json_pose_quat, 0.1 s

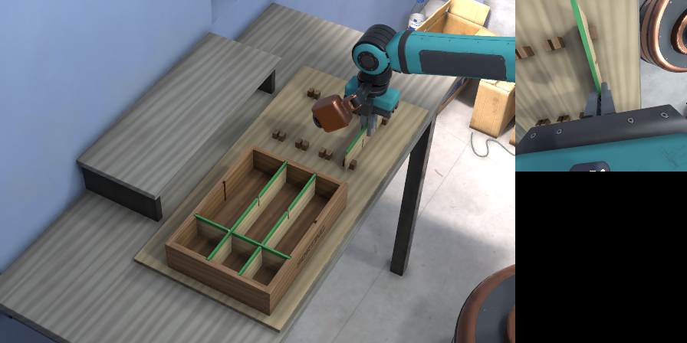R 572 -198 57, 0 0 -100, -93 37 0, 3. Camera 590 1239 1374, 11 -69 -72, -99 -16 0
{"arm": {"position": [0.572, -0.198, 0.057], "rotation": [0.002, 0.562, -0.827, -0.001], "gripper": 0.003}}

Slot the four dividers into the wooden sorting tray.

{"arm": {"position": [0.575, -0.195, 0.107], "rotation": [0.000, 0.553, -0.833, 0.000], "gripper": 0.000}}
